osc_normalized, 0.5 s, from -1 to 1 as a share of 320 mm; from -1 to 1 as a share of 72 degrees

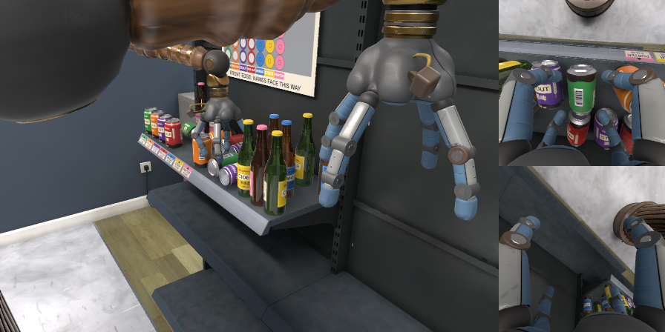R 503 -646 299, 0 0 -100, 0 100 0, 195, tips 0 -110 179, 109 0 179, 0 109 179, -109 0 179. L 670 71 80, 0 -11 -99, -75 66 -7, 107, tips 0 64 179, 64 0 178, 0 -64 179, -64 0 179. Base. Camera 81 -921 502, 53 76 -38, 82 -57 1

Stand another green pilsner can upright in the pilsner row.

[0.001, 0.000, 0.000, 0.000, 0.000, 0.000, -1.00, 0.000, 0.000, 0.000, 0.000, 0.000, 0.000, 0.000, 0.000, 0.000, 0.000, 0.000, 0.000, 0.002, -0.013, -0.126, 0.000, 0.000, 0.000, 0.06, 0.000, -0.024, -0.001, -0.022, 0.000, 0.000, 0.000, 0.024, 0.000, 0.023, 0.000, 0.000, 0.000, 0.000, 0.000]
